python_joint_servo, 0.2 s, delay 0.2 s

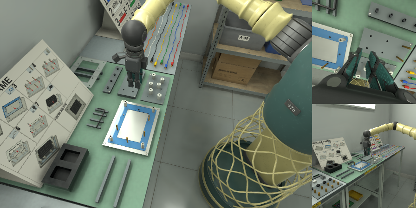R joints 118 63 59 111 100 80 -103, 675 -366 952, 0 1 -100, -54 -84 0, 22. Torso joints 605. Base. Camera 843 234 1568, -26 -57 -77, -94 34 6
arm.servo_j([2.054, 1.104, 1.032, 1.946, 1.741, 1.400, -1.799])
arm.gripper.move(0.022)
torso.move(0.605)
base.move(0.000, 0.000, 0.000)

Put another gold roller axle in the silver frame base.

arm.servo_j([2.094, 1.230, 0.995, 1.876, 1.712, 1.450, -1.980])
